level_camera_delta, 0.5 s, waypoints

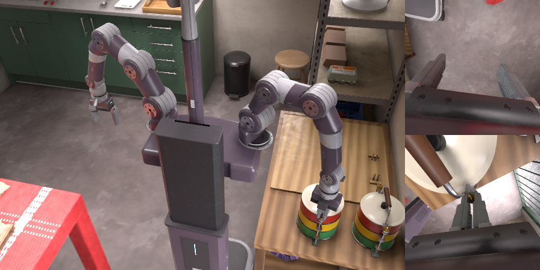R 384 1201 875, 1 100 -1, 84 -1 -55, 10. L -507 1129 1395, 0 100 0, -96 0 28, 94. Base. Camera 1396, -3 67 75, 100 5 0

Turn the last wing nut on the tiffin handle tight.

R500499500501622500499 L500500500500500500500 B500500500
